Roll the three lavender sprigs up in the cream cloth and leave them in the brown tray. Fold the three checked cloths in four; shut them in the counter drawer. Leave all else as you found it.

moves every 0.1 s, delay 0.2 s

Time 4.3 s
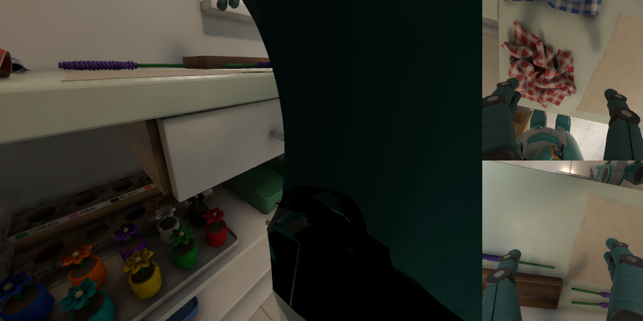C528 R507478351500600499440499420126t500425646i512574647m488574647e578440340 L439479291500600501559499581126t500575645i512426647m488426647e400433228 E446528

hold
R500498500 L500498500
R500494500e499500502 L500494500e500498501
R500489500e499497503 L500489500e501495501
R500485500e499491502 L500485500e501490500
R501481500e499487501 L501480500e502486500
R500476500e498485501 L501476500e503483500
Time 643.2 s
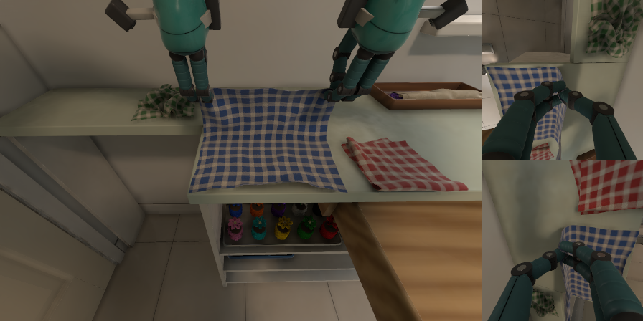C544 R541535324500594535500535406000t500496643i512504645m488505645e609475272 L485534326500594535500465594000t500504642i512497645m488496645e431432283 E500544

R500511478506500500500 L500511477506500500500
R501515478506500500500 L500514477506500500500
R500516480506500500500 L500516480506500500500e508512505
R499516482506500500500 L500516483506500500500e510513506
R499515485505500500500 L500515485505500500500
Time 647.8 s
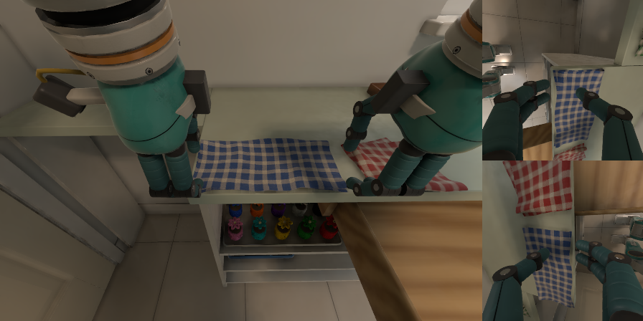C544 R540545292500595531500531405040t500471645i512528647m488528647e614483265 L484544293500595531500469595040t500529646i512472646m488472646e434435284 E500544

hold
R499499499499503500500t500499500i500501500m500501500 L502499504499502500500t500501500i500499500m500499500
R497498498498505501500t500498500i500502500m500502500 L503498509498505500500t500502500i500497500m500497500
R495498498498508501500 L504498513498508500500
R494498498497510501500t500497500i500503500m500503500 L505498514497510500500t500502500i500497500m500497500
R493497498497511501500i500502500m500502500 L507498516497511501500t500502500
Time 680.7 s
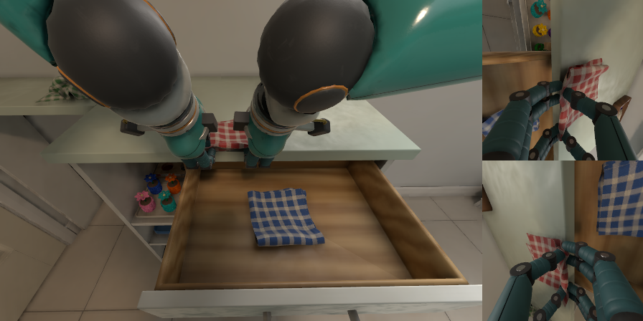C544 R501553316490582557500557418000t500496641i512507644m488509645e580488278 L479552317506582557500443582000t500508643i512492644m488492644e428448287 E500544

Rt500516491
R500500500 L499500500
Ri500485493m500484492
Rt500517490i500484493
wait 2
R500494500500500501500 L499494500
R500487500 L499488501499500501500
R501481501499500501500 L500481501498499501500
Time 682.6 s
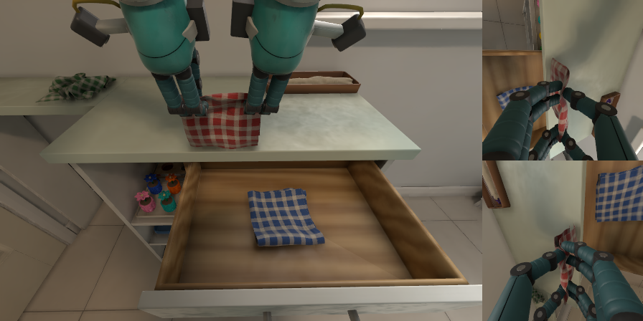C544 R501527314488588546500546411000t500496642i512506645m488508645e583472282 L479526316504589546500454589000t500508643i512492644m488492644e425423280 E500544

R500499487 L499498488
R500501485 L499501485
R500502483 L499502483e501498499
R499503484 L499503484
R499503487 L499503487
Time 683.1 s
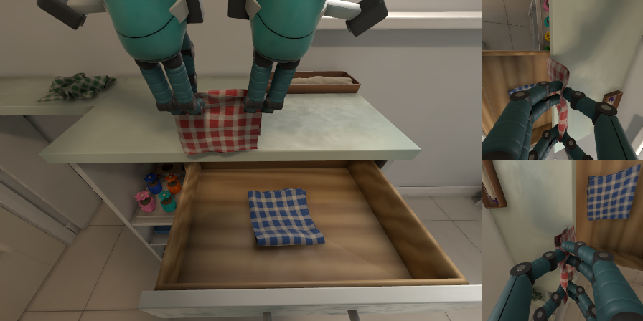C544 R501525308488589543500544410000t500496642i512506645m488508645e583470282 L478524309504590544500456590000t500508643i512492644m488492644e424419277 E500544

R500502493 L499502492
hold
hold
hold
hold
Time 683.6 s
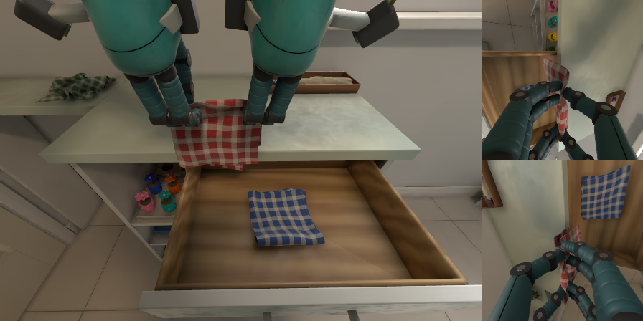C544 R506529303488589543501544410000t500496642i512506645m488508645e588474282 L484527305503590544500456590000t500508643i512492644m488492644e429422277 E500544

R500500500
hold
hold
hold
hold
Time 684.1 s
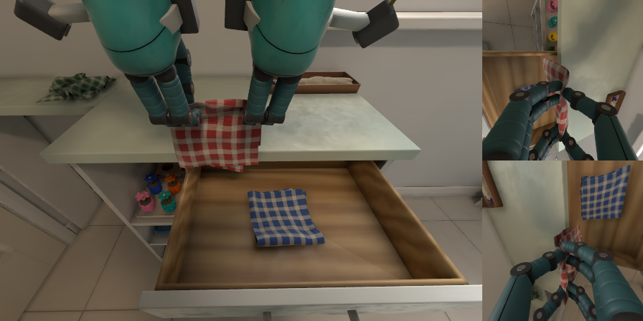C544 R506529303488589543500544410000t500496642i512506645m488508645e588474282 L484527305503590544500456590000t500508643i512492644m488492644e429421277 E500544

hold
hold
hold
hold
hold
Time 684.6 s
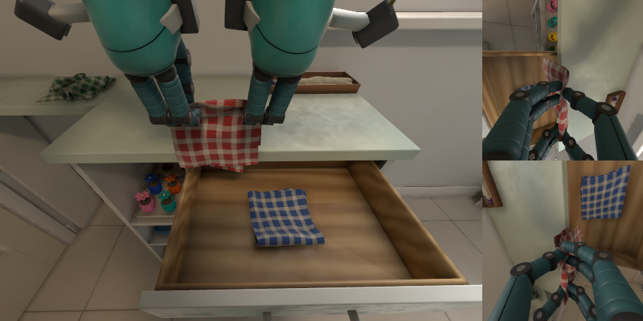C544 R506529303488589543501544410000t500496642i512506645m488508645e588474282 L484527305503590544500456590000t500508643i512492644m488492644e429421277 E500544

hold
hold
hold
hold
hold
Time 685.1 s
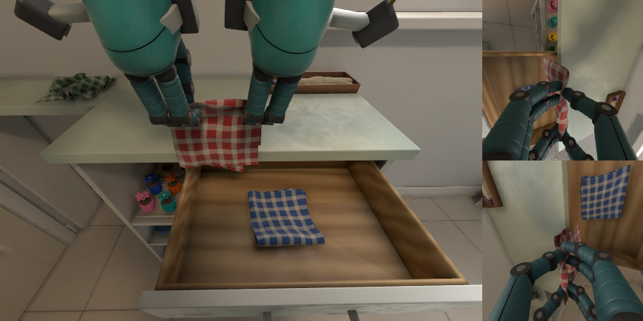C544 R506529303488589543501544410000t500496642i512506645m488508645e588474282 L484527305503590544500456590000t500508643i512492644m488492644e429421277 E500544

hold
hold
hold
hold
hold
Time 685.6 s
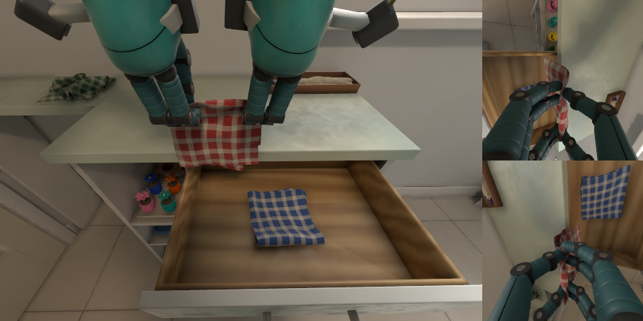C544 R506529303488589543501544410000t500496642i512506645m488508645e588474282 L484527305503590544500456590000t500508643i512492644m488492644e429421277 E500544

R502506499501500501500 L500506500
R503512498502500501500 L502513499501500501500
R504518498502500501500 L504518499503500501500
R505521499503500501500 L504520499504499501500e513518510
R505522499504500501500 L503522499504499501500e513519509
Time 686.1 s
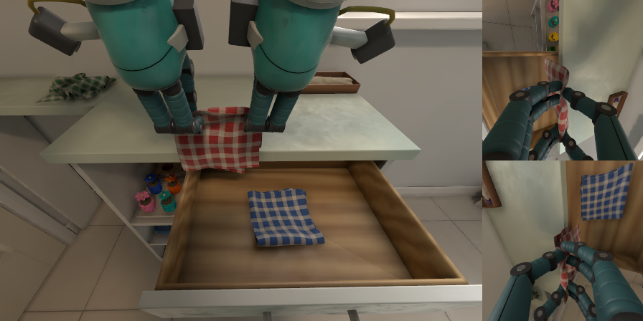C544 R506532303487588545500545411000t500496642i512506645m488508645e589476282 L484531304503589545500455589000t500508643i512492644m488492644e431424278 E500544

R503522499504499500500 L502522499504500500500e510521509
R502521500504499500500 L500521500504500500500
R501522501505500500500 L499522501505500500500
R501519503506500500500 L500519504506500500500
R501520504506500500500 L500519504506500500500
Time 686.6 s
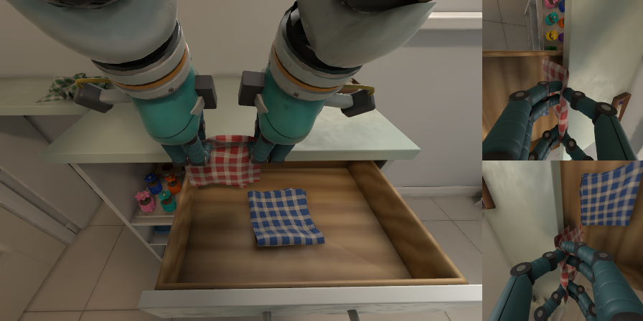C544 R502541303486585551500552414000t500496642i512506645m488508645e585481279 L480540305502586551500449586000t500508643i512492644m488492644e431432284 E500544

R501520505506500500500 L499519505506500500500e507521505
R500519504505500500500 L499519504505500500500e508520504
R500518504504500500500 L499518504504500500500
R501518502503500500500 L499517503503500500500
R501516500 L499515501
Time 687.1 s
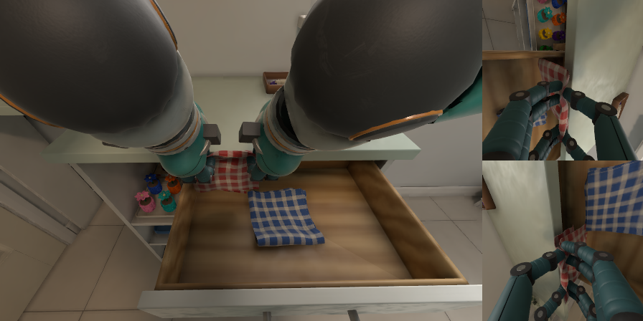C544 R502551306486579559500560420000t500496642i512506645m488508645e584488277 L480550307502580560500440580000t500508643i512492644m488492644e434444287 E500544

R500515498 L499514499e496517501
R499514497 L498514497e492519500
R499513496499500500500 L498513496499500500500e492518500
R499513495 L498512496
R500514495498500500500 L498513495499500500500
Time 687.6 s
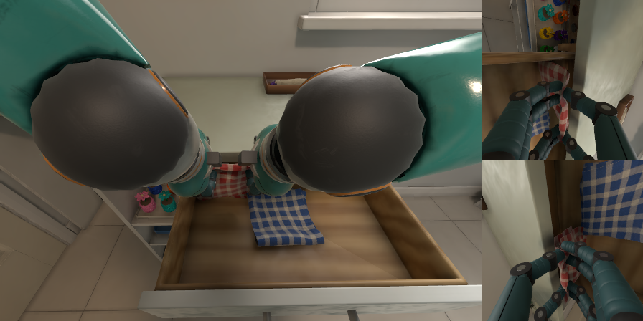C544 R507562305486578561501562421000t500496642i512506645m488508645e588496275 L485561306502579561500439579000t500508643i512492644m488492644e439457287 E500544

R500513494498500500500 L499513494498500500500
R500514492498500500500 L499514492497500500500
R500514490497500501500 L499514490497500500500
R500514489495500501500 L499514489496500500500e503508500
R501514489495500500500 L500513489496500500500
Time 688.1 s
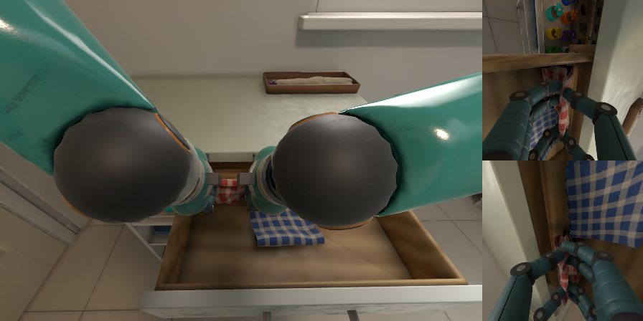C544 R507569302486580558500559419000t500496642i512506645m488508645e587500273 L485568303502581558500442581000t500508643i512492644m488492644e438464287 E500544

R501513488496500500500 L500513489495500500500
R500511488496500500500 L499512489495500500500
R500511488495500500500 L499510489496500500500
R501511488495500500500 L499510488496500500500
R501510489496500500500 L500509488495500500500
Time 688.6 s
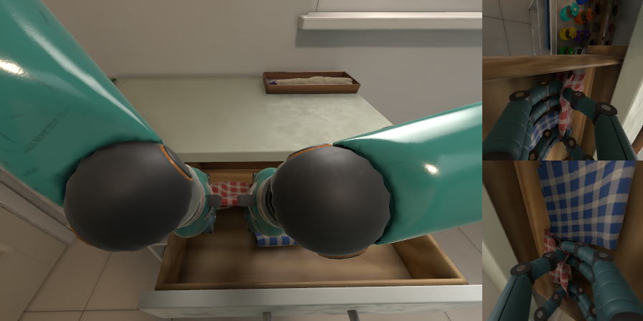C544 R507576295486585551500552414000t500496642i512506645m488508645e587504271 L485575297502586551500449586000t500508643i512492644m488492644e438469287 E500544

R501507491496500500500 L500507490496500500500
R501505493497500500500 L500506493497500500500e503502500
R500503496 L500503496
hold
L499500500
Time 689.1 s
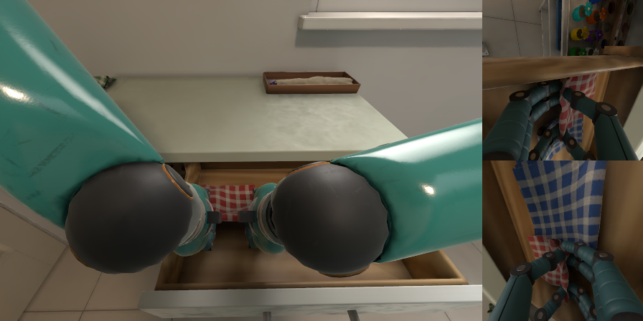C544 R507580290486588545500546411000t500496642i512506645m488508645e587506270 L485579291502589546500454589000t500508643i512492644m488492644e439472287 E500544

hold
R501500500499500500500
R501500498498500500500 L500502498499500500500
R501500497497500500500 L500504497498500500500
R500501496495500500500 L499505495496500500500
R500501496494500500500 L499505495496500500500
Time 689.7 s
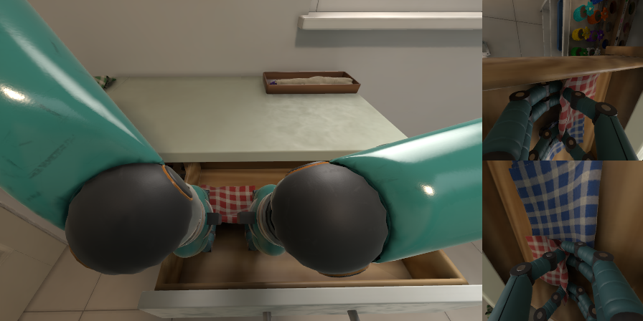C544 R502578289486589543500544410000t500496642i512506645m488508645e581503270 L479577291502589545500455589000t500508643i512492644m488492644e433469287 E500544

R500501497495500500500 L499505496497500500500
R501501497496500500500 L500505496497500500500
hold
hold
hold
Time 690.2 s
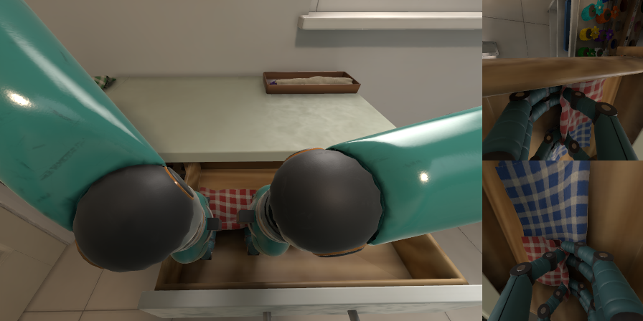C544 R501579287486592536500536407000t500496642i512506645m488508645e581502271 L480580288502592539500461592000t500508643i512492644m488492644e433470287 E500544

R501500500497500500500t500515491i500486493m500485493 L499501500497500501500t500482490i500513494m500513494
R501500500494500500500t500505497i500495497m500493497 L499501499495500501500t500492496i500505498m500505498
R501499500492500501500t500493503i500504501m500502501 L499501500493500500500t500504501i500496501m500496501
R501499500490500501500t500488504i500509502m500506502 L499502499492499500500t500509502i500491502m500491502
R501500500489500500500t500486504i500511502m500508501 L499501499491499500500t500511502i500490502m500490502e502490501
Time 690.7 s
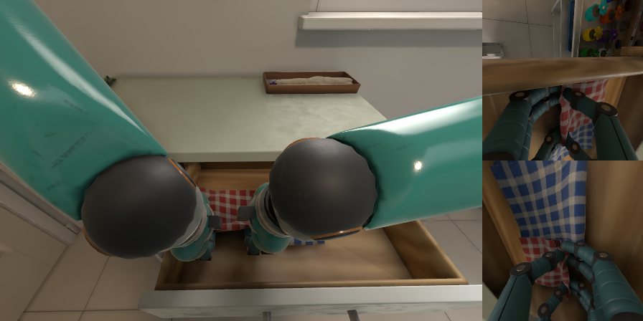C544 R501579287486594530500530405000t500496642i512506645m488508645e581501271 L479580288502594535501465594000t500508643i512492644m488492644e433470287 E500544

R499500499489500500500i500508501m500507501 L501500499491500500500m500492502
R499499498490500500500t500493500i500506500m500506500 L501500498492501500500t500506501i500495501m500495501
R499500497490500500500t500497500 L500500497492500500500t500505500i500495500m500495500
R500500498491500500500t500496500i500505500m500505500 L500499498492500500500i500496500m500496500
R500499498491500500500m500504500 L500499498493500500500t500504500i500496500m500496500
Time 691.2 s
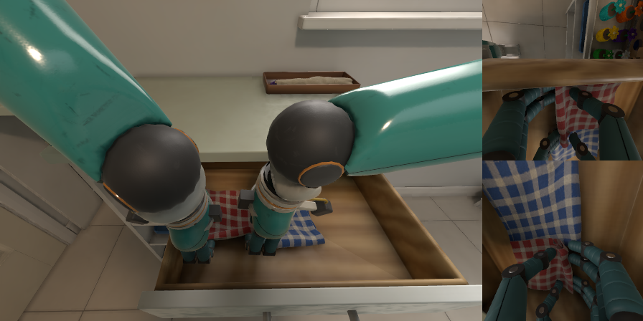C544 R507581285486598511500511401019t500481646i512517646m488517647e587501273 L485583286501598519500481598020t500520645i512482647m488482647e439468287 E500544

R500499498493500500500t500495500i500506500m500506500 L500500498494500500500t500503500i500496500m500496500
R500499498495500501500m500504500 L500500499496500500500
R500497499i500503500 L500497500e503494500
R500494500500500500500 L500493500t500501500
R500490499502500499500 L501488500
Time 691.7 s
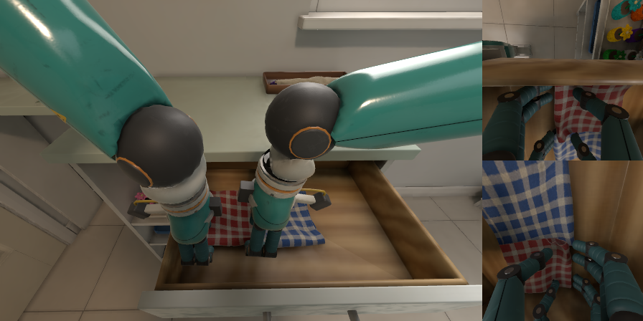C544 R507581284485599498500498400030t500476646i512523646m488523647e586499274 L485583285502600509500491600031t500524645i512476646m488477647e439465287 E500544

R500487499503500500500 L500485499
R500483500504500500500 L500481500
R500481500504500500500 L500479500501500500500
R500480500503500500500 L500478500e498480499
R500480499503500500500 L500478500501500500500t500499500i500501500m500501500e499479499
